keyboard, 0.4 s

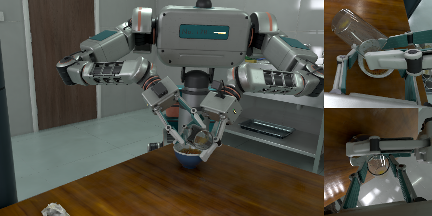R 87 246 705, 56 53 -64, 81 -52 27, 56. L 91 291 701, -58 68 -44, -60 0 80, 94. Camera 1093, 1 25 97, 100 -3 0

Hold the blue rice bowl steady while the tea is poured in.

R> x10 L> x5
